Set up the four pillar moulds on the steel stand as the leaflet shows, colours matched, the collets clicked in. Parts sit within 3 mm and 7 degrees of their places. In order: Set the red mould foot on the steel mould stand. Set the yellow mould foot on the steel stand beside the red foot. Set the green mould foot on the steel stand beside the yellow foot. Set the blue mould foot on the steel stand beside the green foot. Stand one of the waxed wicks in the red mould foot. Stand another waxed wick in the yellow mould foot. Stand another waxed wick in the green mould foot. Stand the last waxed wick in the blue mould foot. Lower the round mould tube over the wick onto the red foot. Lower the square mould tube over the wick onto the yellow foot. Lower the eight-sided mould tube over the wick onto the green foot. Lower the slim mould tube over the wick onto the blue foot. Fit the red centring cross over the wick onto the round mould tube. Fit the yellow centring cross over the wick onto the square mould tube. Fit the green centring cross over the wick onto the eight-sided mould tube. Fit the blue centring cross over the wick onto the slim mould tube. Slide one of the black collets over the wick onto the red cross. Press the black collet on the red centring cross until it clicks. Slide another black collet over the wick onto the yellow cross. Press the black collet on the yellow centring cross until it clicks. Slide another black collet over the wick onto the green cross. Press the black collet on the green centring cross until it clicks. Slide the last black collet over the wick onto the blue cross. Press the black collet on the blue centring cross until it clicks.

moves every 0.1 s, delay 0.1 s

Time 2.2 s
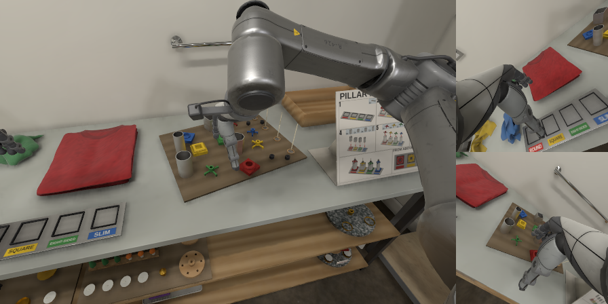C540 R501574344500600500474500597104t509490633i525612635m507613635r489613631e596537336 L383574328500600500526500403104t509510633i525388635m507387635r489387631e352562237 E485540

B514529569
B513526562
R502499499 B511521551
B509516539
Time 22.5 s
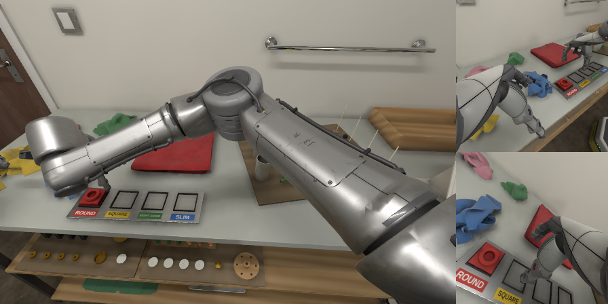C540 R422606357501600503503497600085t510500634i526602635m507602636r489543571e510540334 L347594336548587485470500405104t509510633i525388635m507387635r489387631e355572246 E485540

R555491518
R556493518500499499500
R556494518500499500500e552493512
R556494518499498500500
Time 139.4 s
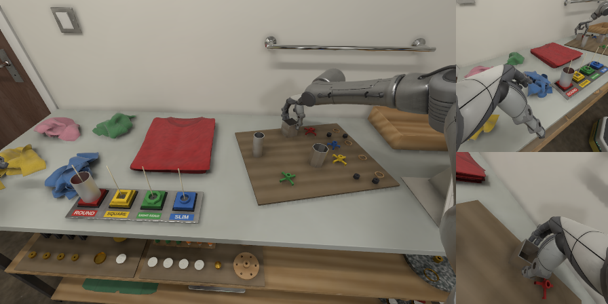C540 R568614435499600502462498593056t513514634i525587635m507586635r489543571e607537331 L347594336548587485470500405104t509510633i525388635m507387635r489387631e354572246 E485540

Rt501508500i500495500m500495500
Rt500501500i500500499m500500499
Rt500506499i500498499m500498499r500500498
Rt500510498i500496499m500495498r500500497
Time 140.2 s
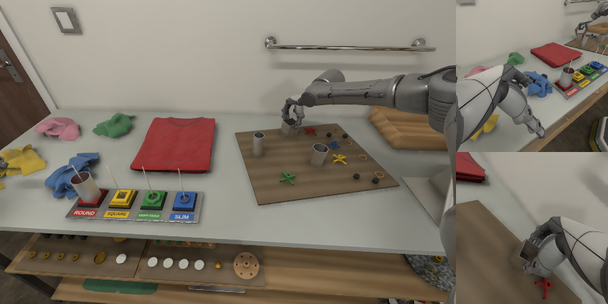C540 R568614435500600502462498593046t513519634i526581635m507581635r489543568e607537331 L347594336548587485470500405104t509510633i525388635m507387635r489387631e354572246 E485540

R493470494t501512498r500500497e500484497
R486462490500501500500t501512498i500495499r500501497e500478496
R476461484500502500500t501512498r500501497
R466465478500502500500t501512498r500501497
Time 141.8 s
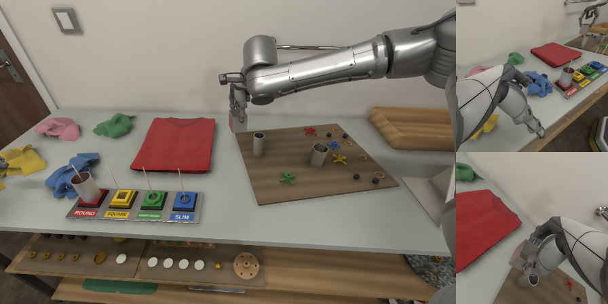C540 R508583399500600502480498598046t513518634i526580635m507580635r489547560e594516333 L347594336548587485470500405104t509510633i525388635m507387635r489387631e354572246 E485540

R454492471499505500500e460493511
R454493471500504500500e459494510
R454493470500504500500e456494508
R455493470500505500500e454494506
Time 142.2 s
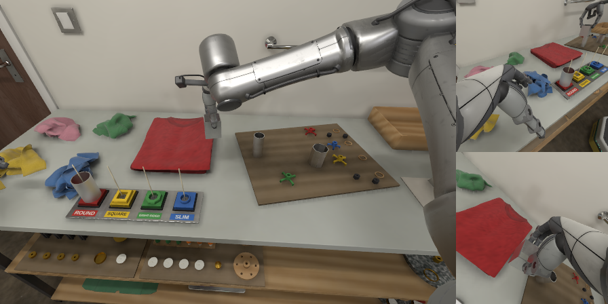C540 R488580387500600502487498599046t513518634i526580635m507580635r489547560e578513338 L347594336548587485470500405104t509510633i525388635m507387635r489387631e354572246 E485540

R455492471500505501500e452493503
R454492471500504501500
R454492470500504500500
R454492470500504500500
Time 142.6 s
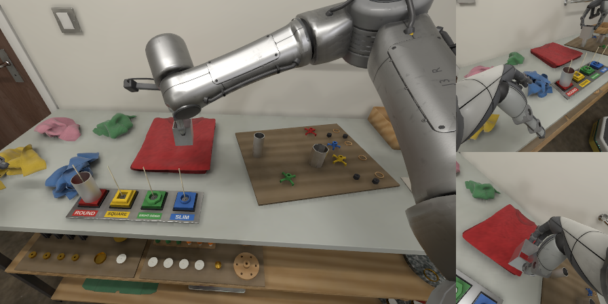C540 R468578374500600502494498600046t513518634i526580635m507580635r489547560e558510339 L347594336548587485470500405104t509510633i525388635m507387635r489387631e354572246 E485540

R454493471500504500500e448496492
R455494471500503500500e448496489
R455494470500503500500e448499487
R455494471500503501500e449501485
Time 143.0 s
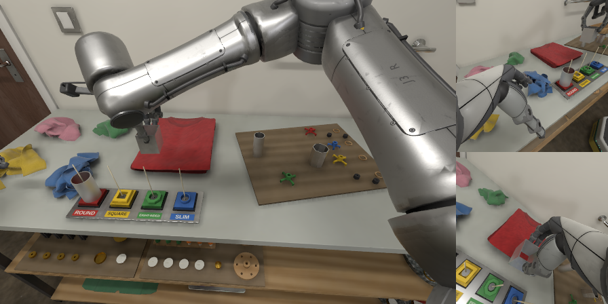C540 R448575362501600502500498600045t513518634i526580635m507580635r489547560e537507336 L347594336548587485470500405104t509510633i525388635m507387635r489387631e355572246 E485540

R458496473500502501500e452502483
R463498476500502501500
R473502481
R484504489
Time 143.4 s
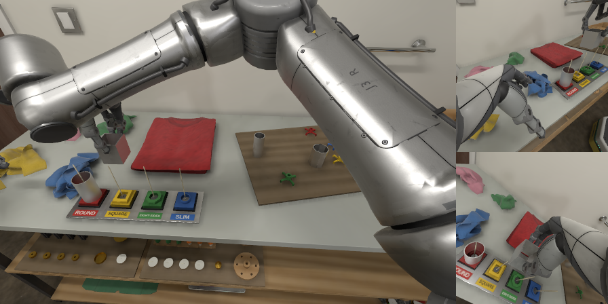C540 R429574350500600501504499600045t513518634i526580635m507580635r489547560e517507329 L347594336548587485470500405104t509510633i525388635m507387635r489387631e355572246 E485540

R494502495
R500500498
hold
hold
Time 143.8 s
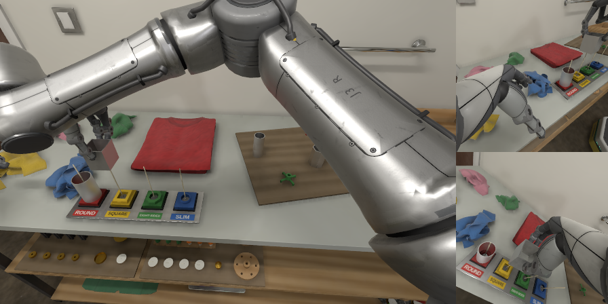C540 R424575347500600502504498600045t513518634i526580635m507580635r489547560e512509327 L347594336548587485470500405104t509510633i525388635m507387635r489387631e355572246 E485540

hold
hold
hold
R503498500
hold
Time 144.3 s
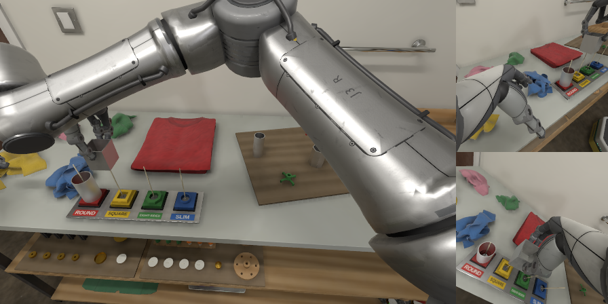C540 R424575348500600502504498600045t513518634i526580635m507580635r489547560e513509327 L347594336548587485470500405104t509510633i525388635m507387635r489387631e355572246 E485540

R502499499
hold
hold
R501506500501501499500
R501516500501502499500
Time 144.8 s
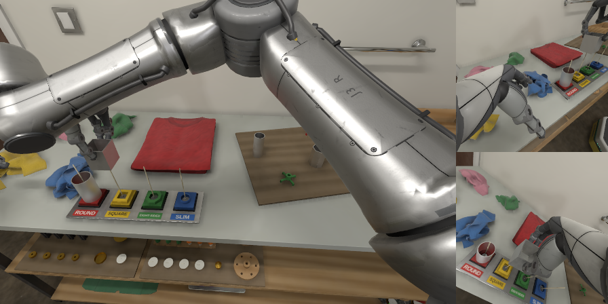C540 R425575348500600502504498600045t513518634i526580635m507580635r489547560e513509327 L347594336548587485470500405104t509510633i525388635m507387635r489387631e355572246 E485540

R501531500
R501542499501501500500e491524504
R502548499e490528504
R502547499e492529504
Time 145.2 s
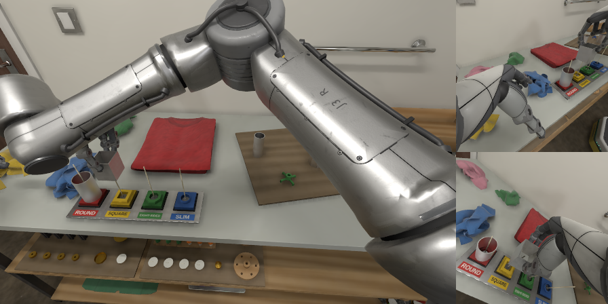C540 R424588348501600503506497600045t513518634i526580635m507580635r489547560e510516328 L347594336548587485470500404104t509510633i525388635m507387635r489387631e355572246 E485540

R502540499e493526503
R501529499e494519501
R501519499
R502512499
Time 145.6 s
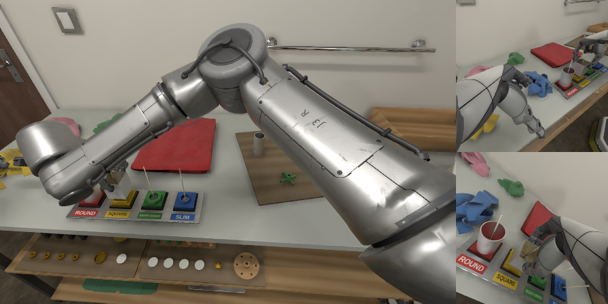C540 R425606348501600503506497600045t513518634i526580635m507580635r489547560e507526330 L347594336548587485470500405104t509510633i525388635m507387635r489387631e355572246 E485540

R502509499
R501507499
R501503499t503512499i499494499m499494498
hold
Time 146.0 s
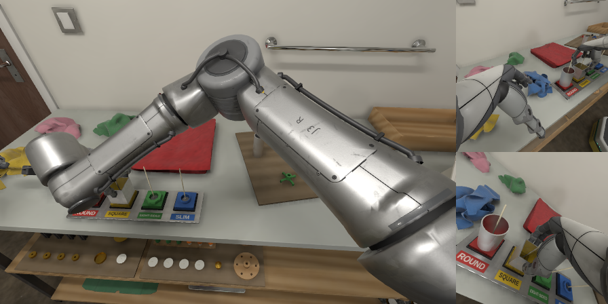C540 R425611348501600503506497600045t513518634i526580635m507580635r489547560e507529330 L347594336548587485470500404104t509510633i525388635m507387635r489387631e355572246 E485540

hold
Rt502509499i499496499m500495498
Rt501503500i500499500m500498500
Rt500499500i501500500m500500501
Ri500501500m500501500
Rt500499500
Rt500499500i500501500m500501500
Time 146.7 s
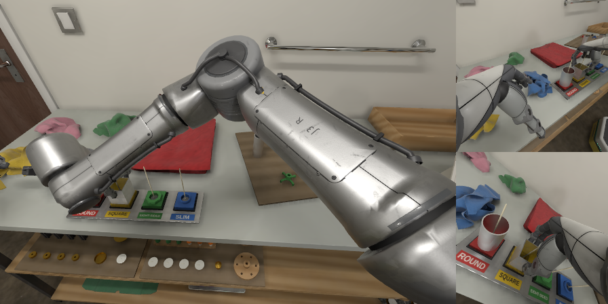C540 R425611348501600503506497600049t513517634i526582635m507582636r489547560e507529330 L347594336548587485470500405104t509510633i525388635m507387635r489387631e355572246 E485540

Rt500497500i500503500m500503500
Rt499494500i500507500m500508500r500499503
Rt499492500i500510500m500510500r500499506
Rt498490500i500511500m500511500r500499506
Rt499491500i500510500m500509500r500499506
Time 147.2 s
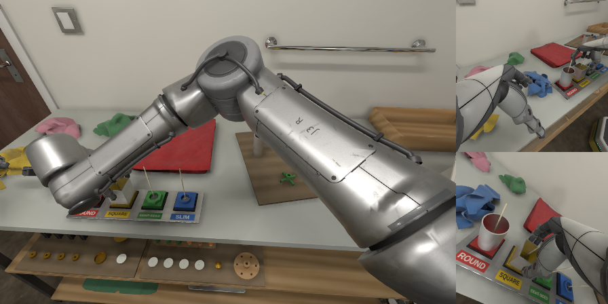C540 R425611348501600503506497600065t512510634i526590635m507591636r489546565e507529330 L347594336548587485470500405104t509510633i525388635m507387635r489387631e355572246 E485540

Rt499495500r500498505
hold
Rm500501500r500499502
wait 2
R501498499
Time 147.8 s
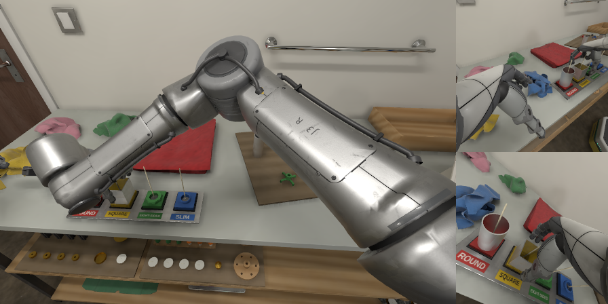C540 R425611348501600503506497600079t511503634i526598635m507598636r489543571e507529330 L347594336548587485470500405104t509510633i525388635m507387635r489387631e355572246 E485540

R501491499
R502482499
R506469500
R511459500e512474500
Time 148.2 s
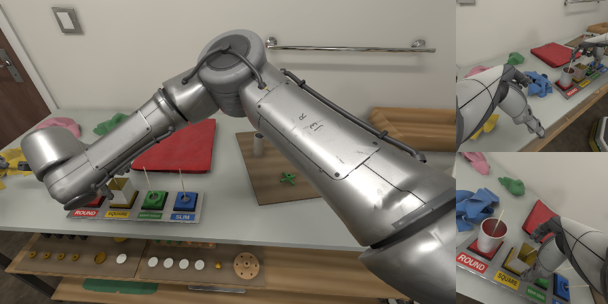C540 R425606348501600503506497600079t511503634i526598635m507598636r489543571e507527330 L347594336548587485470500405104t509510633i525388635m507387635r489387631e355572246 E485540

R522457501500499500500
R533462502
R544472503499499500500
R551481504e546482512
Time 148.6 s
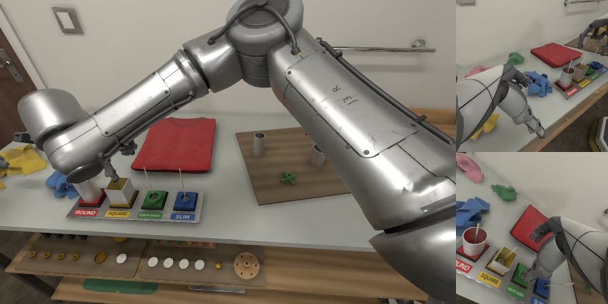C540 R435589349500600504505496600079t511503634i526598635m507598636r489543571e518515332 L347594336548587486470500405104t509510633i525388635m507387635r489387631e355572246 E485540

R555490504499499499500e549487511
R556497503500498499500e550492510
R557502503e551498509
R557505504499499499500e552500507
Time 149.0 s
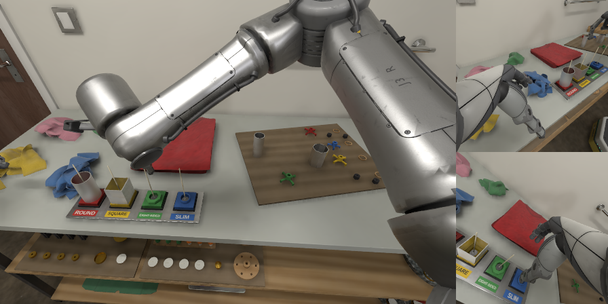C540 R458586350500600504502496600079t511503634i526598635m507598636r489543571e539509337 L347594336548587485470500405104t509510633i525388635m507387635r489387631e355572246 E485540

R557508505499499499500e552502504
R556508506499498500500
R556508507499498500500
R556507508
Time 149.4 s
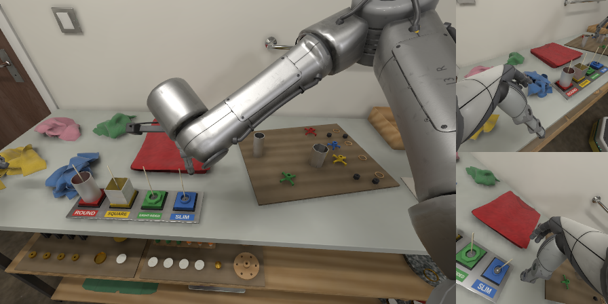C540 R481589353500600503500497600079t511503634i526598635m507598636r489543571e563509339 L347594336548587486470500404104t509510633i525388635m507387635r489387631e355572246 E485540

R555507510500498499500e554507491
R554507511e554508487
R554508512500498500500e555510483
R554507514500498500500e554508478
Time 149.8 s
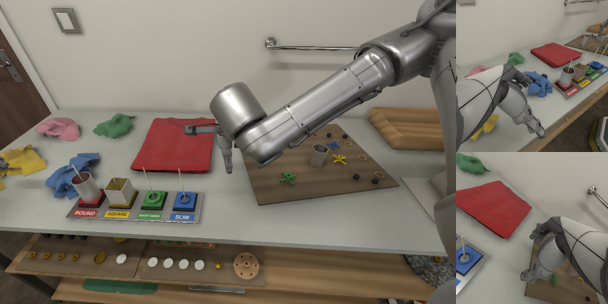C540 R505592358500600503497497600079t511503634i526598635m507598636r489543571e588512335 L347594336548587486470500405104t509510633i525388635m507387635r489387631e354572246 E485540

R553507515500498500500
R553507516499498500500
R552507518
R552507519500499500500e538507471
